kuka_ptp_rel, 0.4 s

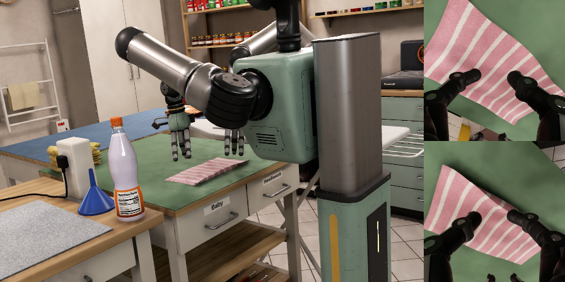R joints 123 35 -111 138 -67 10 62, 386 -123 938, 9 6 -99, -63 78 -1, 29, tips 0 -24 145, 23 103 129, 0 23 147, -23 103 129. L joints 117 7 -117 91 -63 32 -56, 514 -14 938, -9 -6 -99, 63 -78 -1, 30, tips 0 25 145, 23 -101 131, 0 -23 146, -23 -103 129. Torso joints 664. Base. Camera -626 1034 1347, 67 -70 -24, -73 -67 -10

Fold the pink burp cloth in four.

R: PTP_REL {A1 -0.86, A2 -5.11, A3 0.42, A4 -1.83, A5 0.21, A6 -1.18, A7 16.78}
R: GRIP(30.1)
L: PTP_REL {A1 0.46, A2 -6.06, A3 -3.42, A4 -6.52, A5 1.74, A6 4.78, A7 -14.31}
L: GRIP(30.9)
